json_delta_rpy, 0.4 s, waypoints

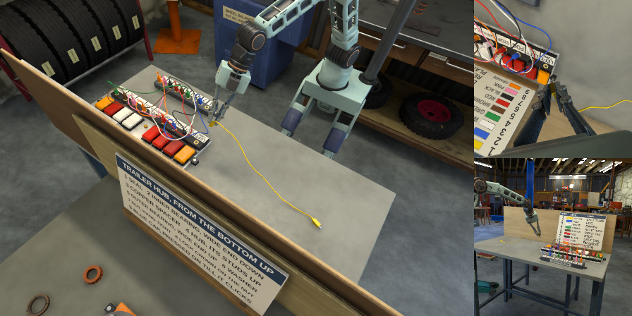R 642 -214 160, 46 -16 -87, -46 80 -39, 12. Base. Camera 1153 202 836, -50 -31 -81, -56 83 3

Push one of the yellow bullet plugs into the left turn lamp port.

{"arm": {"position": {"x": 10.4, "y": -35.7, "z": -11.7}, "rotation": {"roll": 12.2, "pitch": -4.1, "yaw": -12.7}, "grip": 0.00}, "base": {"forward": 0.0, "left": 0.2, "turn_left": 0.0}}
